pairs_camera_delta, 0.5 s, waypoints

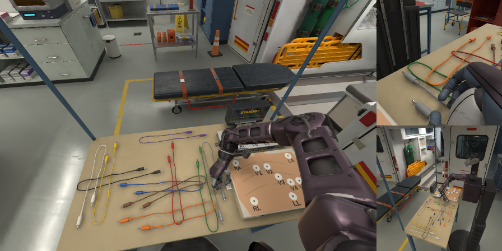R 140 245 608, 28 92 28, -88 36 -31, 8, tips 14 25 90, 14 55 92, 5 36 62, -9 34 56, -18 33 50. Base. Head -7 49. Camera 1508, 0 -65 -76

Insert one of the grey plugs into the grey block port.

position x=+2 y=+21 z=-7 rotation rx=+0.0 ry=-0.2 rz=-0.3 grip=-6 thumb thumb_x=+0 thumb_y=+4 thumb_z=+0 index index_x=+0 index_y=-5 index_z=+0 middle middle_x=+0 middle_y=+0 middle_z=+0 ring ring_x=+0 ring_y=+0 ring_z=+0 little little_x=+1 little_y=+0 little_z=+0
